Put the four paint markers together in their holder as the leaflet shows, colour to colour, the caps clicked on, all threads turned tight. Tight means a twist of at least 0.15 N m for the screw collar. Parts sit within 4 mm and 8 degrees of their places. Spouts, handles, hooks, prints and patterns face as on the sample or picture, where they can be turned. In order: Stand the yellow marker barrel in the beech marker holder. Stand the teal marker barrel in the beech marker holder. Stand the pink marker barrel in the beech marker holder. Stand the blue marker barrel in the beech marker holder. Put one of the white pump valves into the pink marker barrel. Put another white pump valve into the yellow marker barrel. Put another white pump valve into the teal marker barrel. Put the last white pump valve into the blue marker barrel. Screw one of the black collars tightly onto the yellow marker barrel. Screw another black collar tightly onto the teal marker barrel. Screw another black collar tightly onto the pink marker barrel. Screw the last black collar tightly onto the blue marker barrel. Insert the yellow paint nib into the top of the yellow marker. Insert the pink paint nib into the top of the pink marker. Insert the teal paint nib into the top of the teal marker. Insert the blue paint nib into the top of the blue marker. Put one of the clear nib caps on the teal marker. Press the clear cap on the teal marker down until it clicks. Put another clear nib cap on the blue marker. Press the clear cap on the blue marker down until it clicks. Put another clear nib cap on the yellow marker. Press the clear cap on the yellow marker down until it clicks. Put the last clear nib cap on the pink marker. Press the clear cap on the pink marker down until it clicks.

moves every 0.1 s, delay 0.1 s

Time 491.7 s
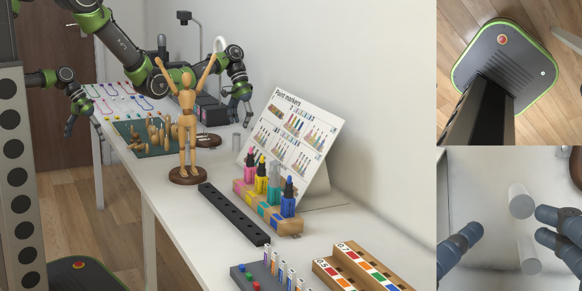C520 R521645713497600501443497582045t500468645i512531646m488530647e447599673 L373668735500600500596500471126t500575645i512426647m488426647e287601689

hold
R497500504501501500500
R495501507502501500500
R494506510503501500500
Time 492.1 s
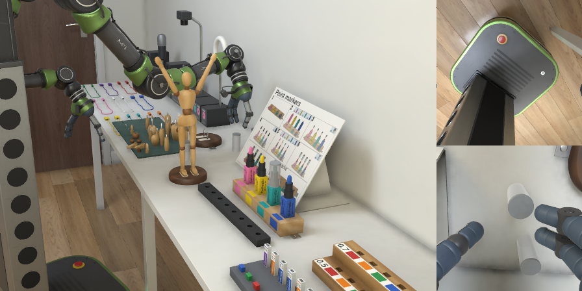C520 R521646714497600502444497583045t500468645i512531646m488530647e447599673 L373668735500600500596500471126t500575645i512426647m488426647e287601689

R495511509503501500500
R496513506
R497512503
R498508501
